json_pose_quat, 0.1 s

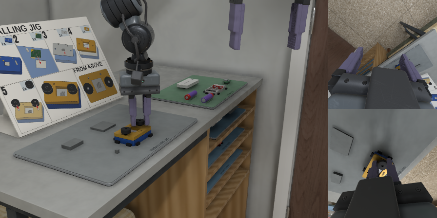R 278 -308 47, 0 0 -100, -65 76 0, 23. L 387 17 285, 0 -2 -100, 60 -80 1, 94. Camera 1027 178 382, -83 -46 -32, -49 87 0
{"right": {"position": [0.278, -0.308, 0.047], "rotation": [0.002, 0.345, -0.939, 0.001], "gripper": 0.023}, "left": {"position": [0.387, 0.017, 0.285], "rotation": [0.010, 0.948, 0.318, -0.005], "gripper": 0.094}}

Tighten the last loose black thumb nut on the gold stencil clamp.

{"right": {"rotation": [0.002, 0.120, -0.993, 0.001], "gripper": 0.016}}
